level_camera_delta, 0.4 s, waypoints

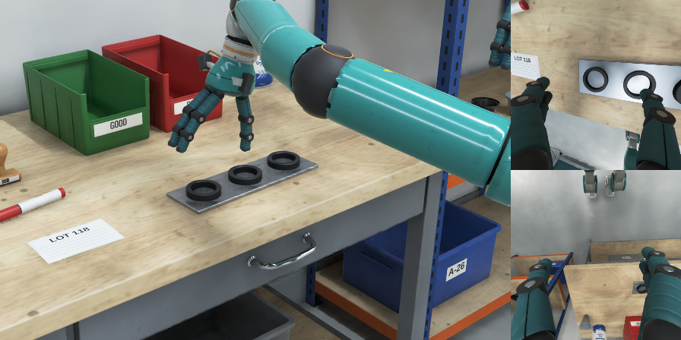R 443 404 1320, 0 100 0, -77 0 -64, 126, tips 0 -75 146, 12 74 147, -12 74 147. L -64 565 1304, -27 95 -13, 72 29 63, 126, tips 0 75 145, 12 -74 147, -12 -74 147. Camera 659, 0 43 90, 100 -1 0

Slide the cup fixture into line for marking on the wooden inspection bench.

R500500500 L502538498500500500500
